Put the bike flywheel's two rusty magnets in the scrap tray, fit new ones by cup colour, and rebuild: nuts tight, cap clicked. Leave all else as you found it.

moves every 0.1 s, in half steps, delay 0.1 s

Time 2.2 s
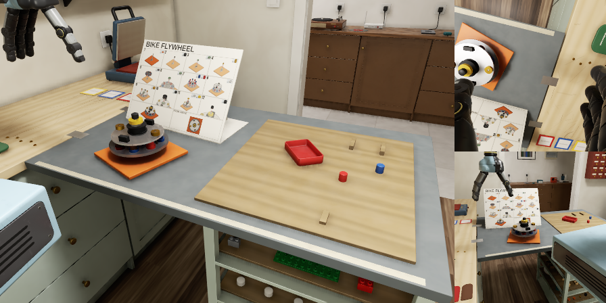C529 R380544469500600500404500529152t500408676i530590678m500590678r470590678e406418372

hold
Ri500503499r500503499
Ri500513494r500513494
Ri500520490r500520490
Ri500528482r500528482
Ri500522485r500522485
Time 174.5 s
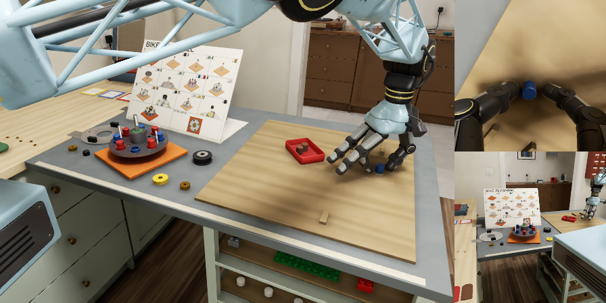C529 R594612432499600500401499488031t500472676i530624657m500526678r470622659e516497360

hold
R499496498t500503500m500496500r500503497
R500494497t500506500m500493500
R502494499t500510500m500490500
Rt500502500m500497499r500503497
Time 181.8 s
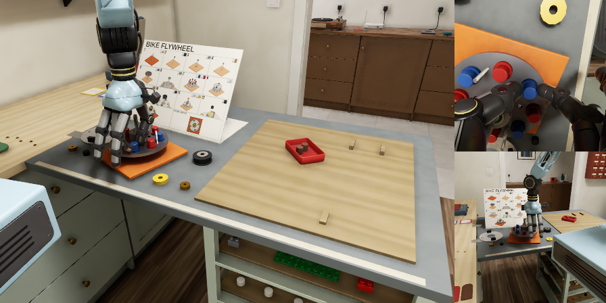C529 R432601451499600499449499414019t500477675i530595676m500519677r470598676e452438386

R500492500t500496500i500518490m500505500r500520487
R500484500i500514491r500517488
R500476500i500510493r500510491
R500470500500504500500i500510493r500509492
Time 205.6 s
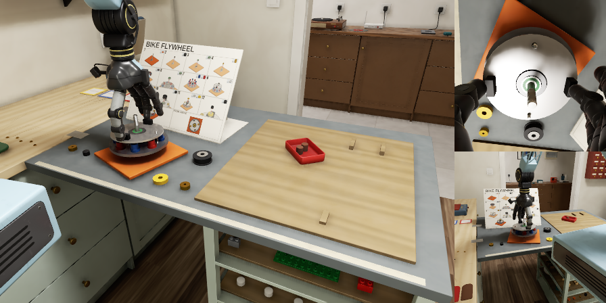C529 R430592466501600502531497595116t500427676i530594676m500566678r470594676e413433393

R505502496t500518501m500470499
R507502499
R504502502t500518501m500469499
R500502503497498500500
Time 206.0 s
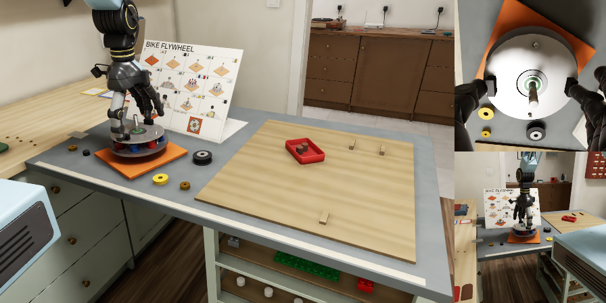C529 R430593466500600503533497594116t500428676i530594676m500567678r470594676e413433393

hold
hold
hold
R500498500
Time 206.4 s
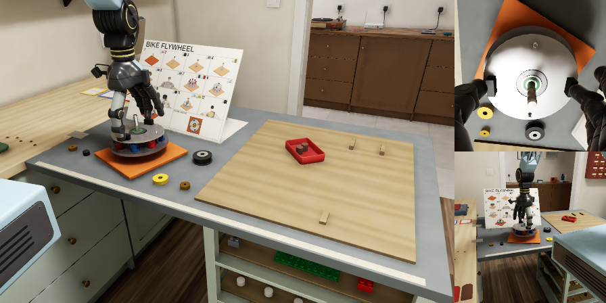C529 R430593466501600502532498595116t500428676i530594676m500567678r470594676e413433393

R500494500
hold
hold
R500498500
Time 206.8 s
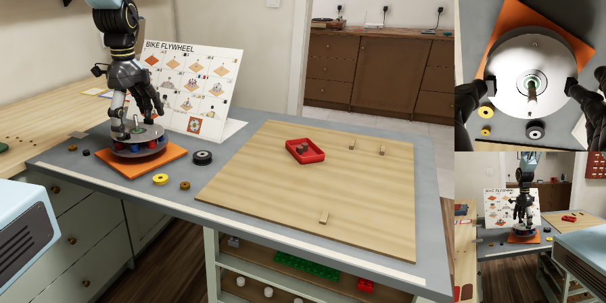C529 R430592466501600502532498595116t500428676i530594676m500567678r470594676e413433393

hold
hold
R500500500
R500502500
R500506500
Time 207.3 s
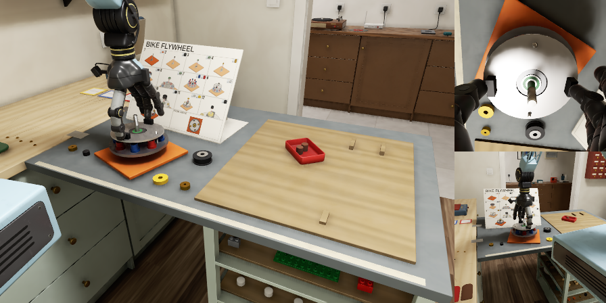C529 R430592466501600501532499595116t500428676i530594676m500567678r470594676e413433393

R499510498
R500498500
hold
R500498500
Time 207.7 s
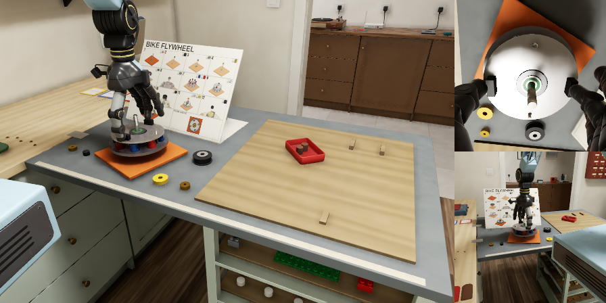C529 R430592466501600502532498595116t500428676i530594676m500567678r470594676e413433393

hold
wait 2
R502500499
hold
R503500500500498500500
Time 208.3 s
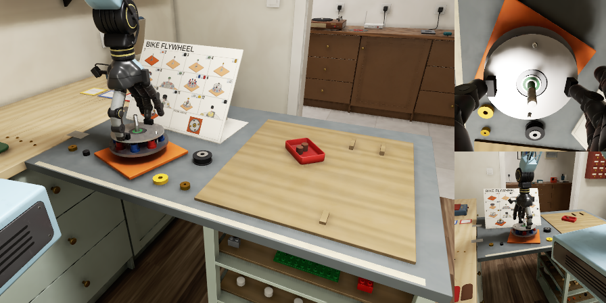C529 R430592466501600502532498595116t500428676i530594676m500567678r470594676e413433393

R501500502500496500500
R500500503500500500500
R498500504500504500500
R496500501500504500500
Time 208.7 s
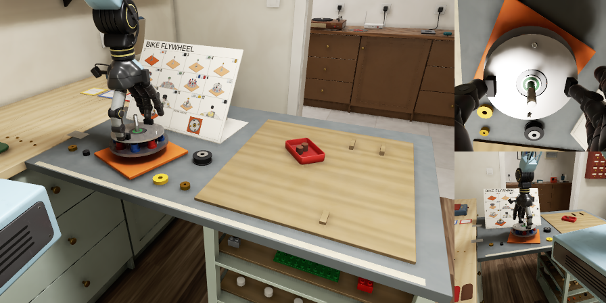C529 R430592466501600502532498595116t500428676i530594676m500567678r470594676e413433393

R494500499m500471499
R496500495498498501500
R498500494498496501500
R502502493498496501500
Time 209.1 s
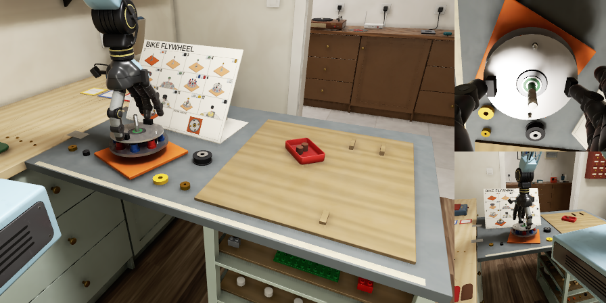C529 R429592466501600502532498595116t500428676i530594676m500567678r470594676e413433393

R506502495
R507502499498502501500
R507502502498504501500
R505500503
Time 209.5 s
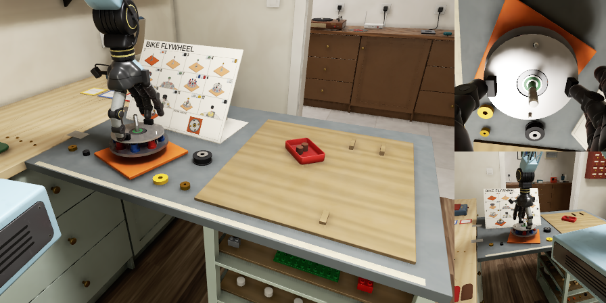C529 R430593466500600502532498595116t500428676i530594676m500567678r470594676e413433393

R502500506
R500502503
R497502500
R499502498500498500500t500516502m500473500
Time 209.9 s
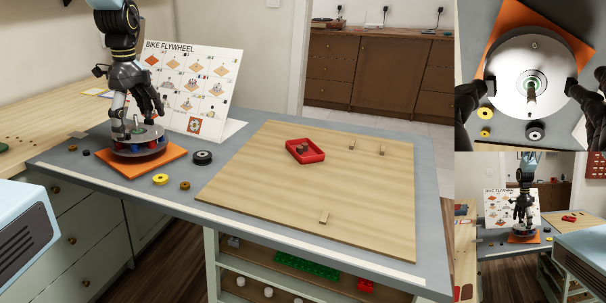C529 R430593466500600502533498594116t500428676i530594676m500567678r470594676e414433394

R499502498
Rt500515501m500474500
hold
R500500500
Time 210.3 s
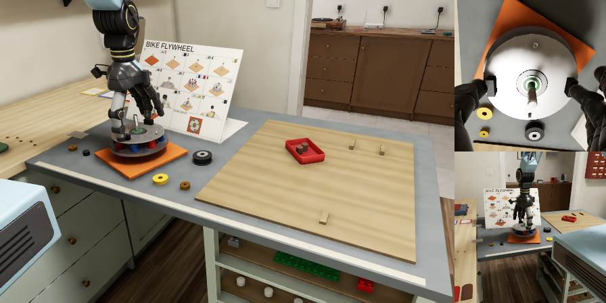C529 R430593466501600503532497595116t500428676i530594676m500567678r470594676e413433393

R500498500t500517502m500472500
R500496500
R500496500
hold
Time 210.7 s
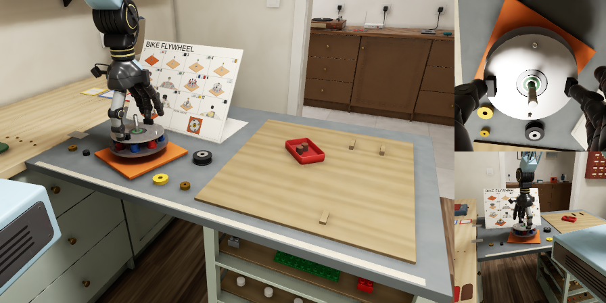C529 R430592466500600502532498595116t500428677i530594676m500567678r470594676e413433393

Rt500518501m500471499
hold
Rm500470499
R500500500
R500502500
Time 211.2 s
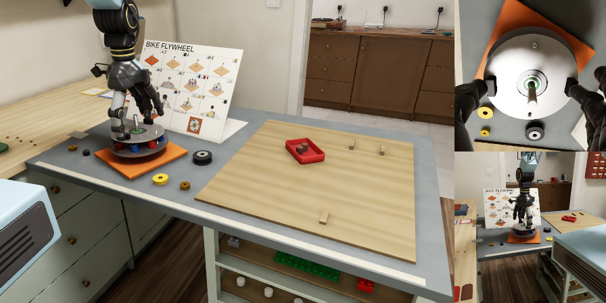C529 R430592466500600502532498595116t500428677i530594676m500567678r470594676e413433393

R500506500
R500510500
R500496500
hold
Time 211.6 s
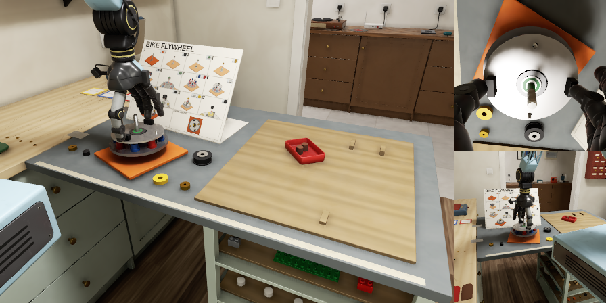C529 R430593466501600503532497595116t500428677i530594676m500567678r470594676e413433393

R500498500
hold
hold
hold
R502500499
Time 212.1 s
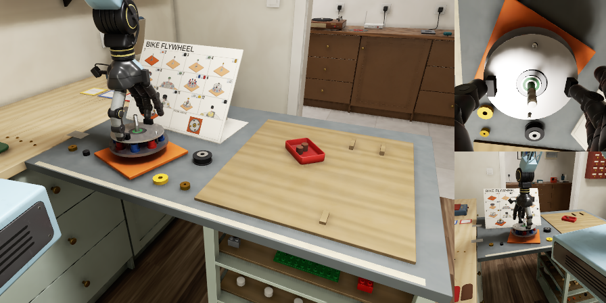C529 R430592466500600502532498595116t500428676i530594676m500567678r470594676e413433393

R502502499502500499500t500517501m500472500
R500504497504502499500
R499506498504502499500
R499506498504500499500
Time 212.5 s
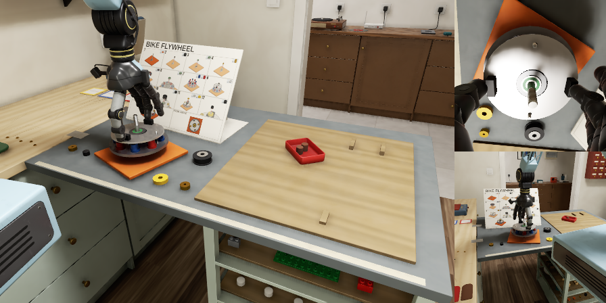C529 R430593466501600504532496595116t500428676i530594676m500567678r470594676e413433393

R499506498
R499504498502500499500
R500504500t500517501m500470499
hold
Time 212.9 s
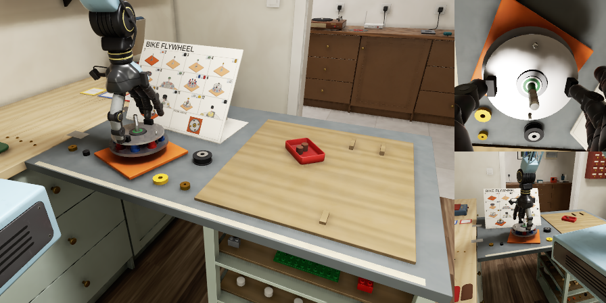C529 R430593466502600507532493594116t500428676i530594676m500567678r470594676e412432392

hold
R500498500500500500500
hold
R500500500
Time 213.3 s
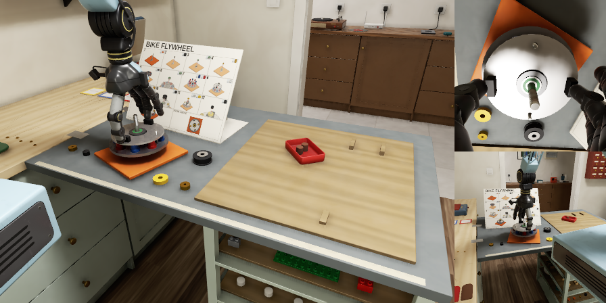C529 R430593466502600507532492594116t500428676i530594676m500567678r470594676e412432392

hold
R500502500t500512501m500480500
R500504500t500503501m500494501
Rt500499500m500501500
R500506500
R500506500498498501500t500499500m500502500
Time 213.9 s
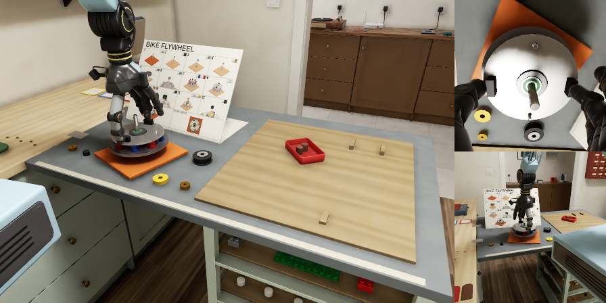C529 R430593466503600508532492594118t500426676i530594676m500567678r470594676e412432392

hold
Rt500497501m500504500
Rt500491501i500511494m500512500r500511494
Rt500489501i500520489m500520499r500517491
